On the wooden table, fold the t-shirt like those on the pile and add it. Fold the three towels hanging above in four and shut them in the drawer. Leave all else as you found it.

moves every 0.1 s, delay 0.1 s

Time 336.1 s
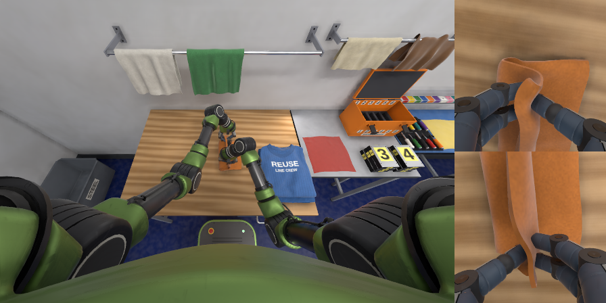C560 R500693347500598518600499505002t500490644i512509645m488509645e549654259 L498693385494600500600506505000t500508641i512491644m488491644e459636300 E500560

R519509501500499503500 L517509501500499503500
R518510501500500503500 L517509501500499503500
R518511502501500503500 L516510501500499503500
R517512502500500503500 L516511501
R517513502500499503500 L516512501500500503500
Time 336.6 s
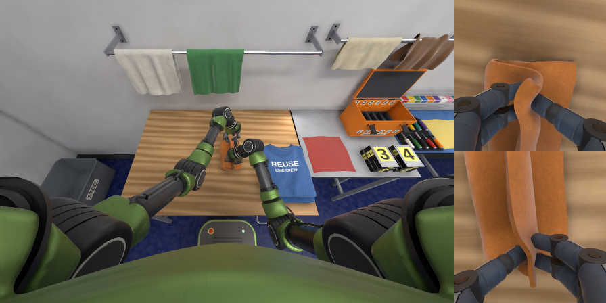C560 R508696348496598518600503506002t500490644i512509645m488509645e551654256 L504697385490599500599510507000t500508641i512491644m488491644e464633303 E500560

R516513501500499503500m500491497 L515513501500500503500
R516513501500499503500 L515513501500499504500
R516514501500499504500 L514513501501499504500
R514512500500499504500 L512511501501498503500
R510510500500498503500 L509509500501498503500
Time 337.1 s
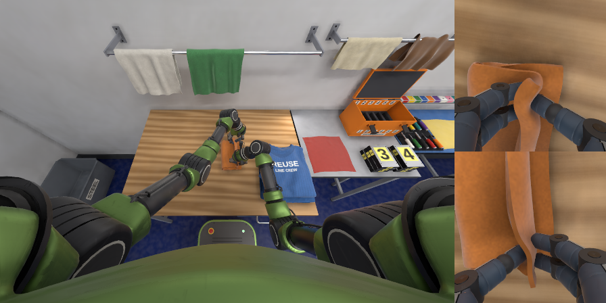C560 R514702349491598518599508508002t500490644i512509645m488509645e552654255 L510702386485599500599515507000t500508641i512490644m488491644e468628306 E500560

R506506499 L506505499
L502503499500499501500
hold
R500500499
hold
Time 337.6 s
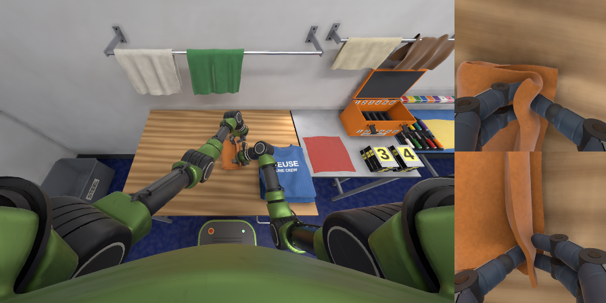C560 R517704349488598517599510509002t500490644i512509645m488509645e552654255 L512705387482598500598518509000t500508641i512490644m488491644e471625308 E500560

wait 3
L499499499
R499500499
hold
L499499499
hold
hold
R500499499 L499499499500500499500
R500499499500500499500t500512495 L500499499m500520490
R501498500500500498500t500509497i500494498m500494498 L501498499500500497500t500477486
R501497500500500497500t500500499i500501500m500502500 L501498499500500497500t500477487m500519491
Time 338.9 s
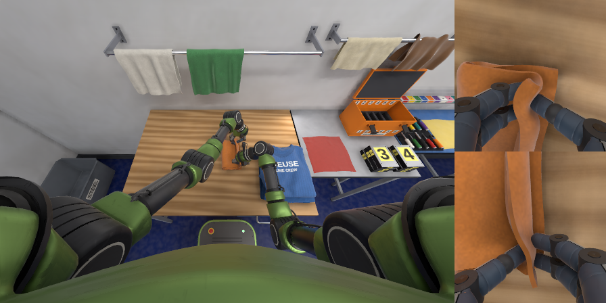C560 R517704349488598517599510509002t500490644i512509645m488509645e552654255 L512704387483599500598517509000t500508641i512490644m488491644e471625308 E500560

R502497500500500496500t500495501i500506501m500506501 L502497500500500496500t500484492i500514494m500514494
R502497499500500496500t500493501i500507501m500508501 L502497499500500496500t500499500i500501500m500501500
R503497499501500496500t500491502i500509501m500509501 L502497499500500496500t500510504i500492502m500492502
R503497499501500496500t500492501i500506500 L502498499500500496500t500512504i500491502m500491502
R503497499501500495500i500505500m500505500 L502498499500500496500t500515503i500488502m500488502
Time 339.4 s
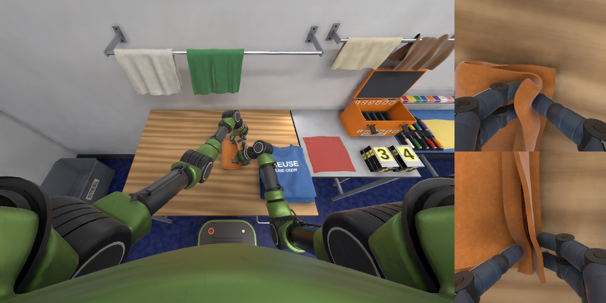C560 R518704349493598517599506509016t500483645i512516647m488516646e552654256 L513704387488599500599512509006t500511643i512488645m488488645e470626308 E500560

R503497500500500495500t500496500i500504500m500504500 L503497499500500496500t500507501i500494501m500494501
R502497500500500496500t500496500i500505500m500505500 L503497499500500496500t500506500i500494500m500494500
R503497500500500496500t500496500i500504500 L503497499500500496500
R503497499500500496500t500495500i500505500m500505500 L503497499500500496500t500505500i500494500m500494500
R505496499500500496500 L505496499500500496500t500503500i500496500m500496500
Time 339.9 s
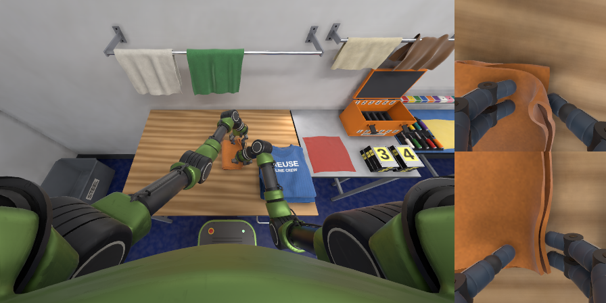C560 R519703350498598518600500509032t500475646i512524647m488524647e552654256 L515703387493600500599507509031t500525646i512477647m488477647e469627307 E500560

R509494499t500495500i500506500m500506500 L509494499t500505500i500494500m500494500
R514492500i500504500m500504500 L514492499i500497500m500497500
R520489500t500496500i500504500m500504500 L520489499t500504500i500496500m500496500
R523486499 L523486499t500503500
R520481499 L520480499
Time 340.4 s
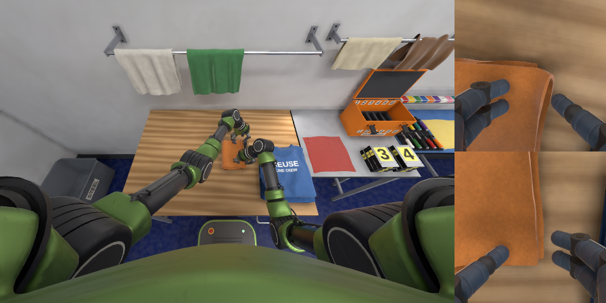C560 R523701350502598518600497509044t500469646i512530647m488530647e552654256 L519701387496600499600504509043t500531646i512470647m488470647e470626308 E500560

R515475499 L515474499
R509471499 L509470499
R505469499 L504469499
R502472499 L501472499
R501478499 L500478499
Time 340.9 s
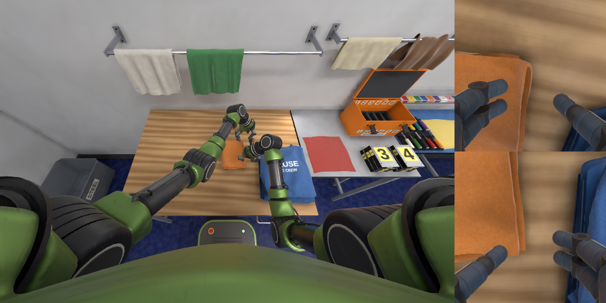C560 R529692350501598518600497509047t500467646i512531647m488531647e553654257 L525692387496600500600504509047t500533646i512469647m488469647e472625308 E500560

R500485500 L500485499
hold
hold
hold
hold
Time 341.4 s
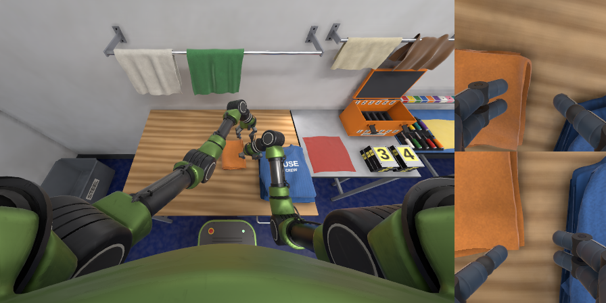C560 R529686350502598518600497509047t500467646i512531647m488531647e553654258 L525687387496600500600504509047t500533646i512469647m488469647e472625307 E500560

hold
B497502500
B487509500
B473519500
B462526500
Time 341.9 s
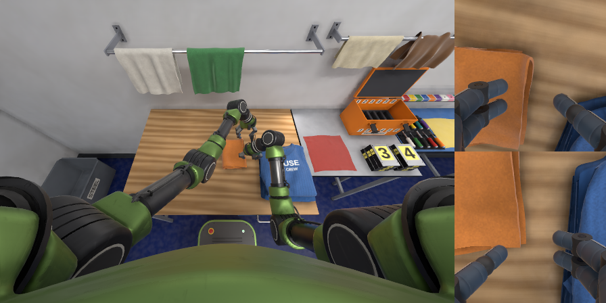C560 R528687349501599517600497509047t500467646i512531647m488531647e552654257 L524687386496600499599504509047t500533646i512469647m488469647e472625306 E500560

R495496493 B458529499
B460527499
B469522500
L503503504500500500500 B483512500
hold
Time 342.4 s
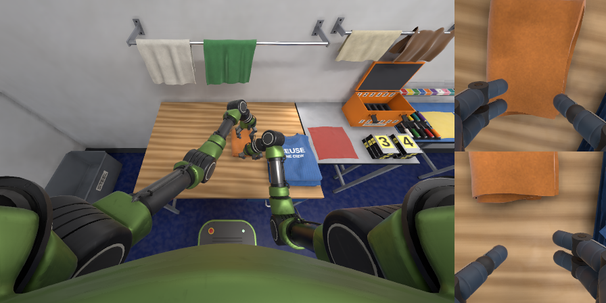C560 R530685352502598519600496509047t500467646i512531647m488531647e555654263 L526685389497600500600503509047t500533646i512469647m488469647e475625312 E500560

hold
hold
hold
hold
hold
